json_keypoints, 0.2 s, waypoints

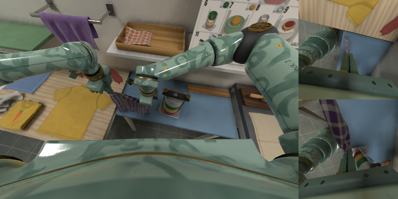R 343 0 207, 9 -2 -100, 97 -23 10, 2. L 379 192 253, 5 -8 -100, 98 -21 6, 2. Base. Camera 105 0 663, 48 0 -88, -1 -100 0
{"right": {"points": [331.7, 2.7, 326.9, 332.1, 2.3, 206.4, 353.5, -2.7, 208.5]}, "left": {"points": [373.7, 200.9, 372.2, 389.9, 189.4, 253.3, 368.7, 194.0, 252.0]}, "base": [0.0, 0.0, 0.000]}

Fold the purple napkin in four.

{"right": {"points": [336.9, 3.9, 317.3, 340.2, 1.1, 197.0, 359.5, -3.3, 199.3]}, "left": {"points": [376.5, 201.1, 361.7, 395.4, 188.8, 243.4, 375.9, 193.0, 241.5]}, "base": [0.1, 0.0, 0.000]}
